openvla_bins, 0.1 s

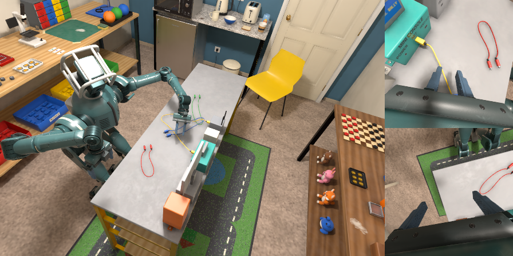R -406 172 1025, -11 69 72, 38 -64 67, 110. L -79 31 1441, -16 97 17, -99 -17 0, 34. Base. Camera 1160, 11 -69 -72

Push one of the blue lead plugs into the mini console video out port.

128 128 128 128 128 128 255 123 122 134 124 146 148 78 128 128 128
